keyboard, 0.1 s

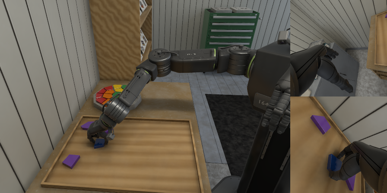R -191 563 602, 4 98 19, -98 0 18, 26, tips 13 12 105, 13 65 106, 6 37 62, -8 34 56, -18 33 50. L 274 246 341, 0 100 0, 77 0 64, 81, tips 13 10 103, 18 -89 104, 3 -90 105, -11 -90 102, -24 -88 86. Base. Camera 586, -1 51 86, 100 1 0

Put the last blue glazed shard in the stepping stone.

R> x6
